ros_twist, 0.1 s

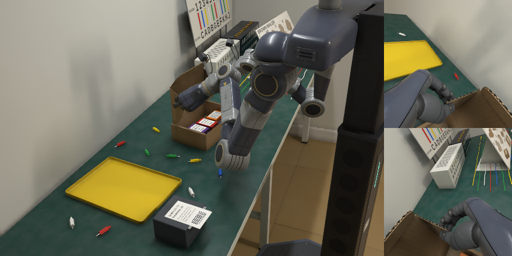R 545 -164 188, 73 33 -60, 29 -94 -17, 0, tips 17 40 124, 28 52 125, 9 54 124, -10 42 56, -22 42 50. L 535 81 190, 75 -28 -59, -23 -96 17, 0, tips 14 -40 124, 23 -52 126, 7 -53 124, -10 -43 56, -22 -42 51. Base. Camera -379 1111 858, 56 -67 -50, -79 -62 -5

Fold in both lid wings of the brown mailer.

right_twist: {linear: {x: -0.022, y: 0.052, z: -0.019}, angular: {x: 0.24, y: -0.10, z: 0.11}}
right_gripper: {position: 0.000}
right_thumb: {thumb_x: 0.000, thumb_y: 0.000, thumb_z: 0.000}
right_index: {index_x: 0.000, index_y: 0.000, index_z: 0.000}
right_middle: {middle_x: 0.000, middle_y: 0.000, middle_z: 0.000}
right_ring: {ring_x: 0.000, ring_y: 0.000, ring_z: 0.000}
right_little: {little_x: 0.000, little_y: 0.000, little_z: 0.000}
left_twist: {linear: {x: -0.014, y: -0.047, z: -0.011}, angular: {x: -0.16, y: -0.10, z: -0.18}}
left_gripper: {position: 0.000}
left_thumb: {thumb_x: 0.000, thumb_y: 0.000, thumb_z: 0.000}
left_index: {index_x: 0.000, index_y: 0.000, index_z: 0.000}
left_middle: {middle_x: 0.000, middle_y: 0.000, middle_z: 0.000}
left_ring: {ring_x: 0.000, ring_y: 0.000, ring_z: 0.000}
left_little: {little_x: 0.000, little_y: 0.000, little_z: 0.000}
cmd_vel: {linear: {x: 0.000, y: 0.000}, angular: {z: 0.00}}
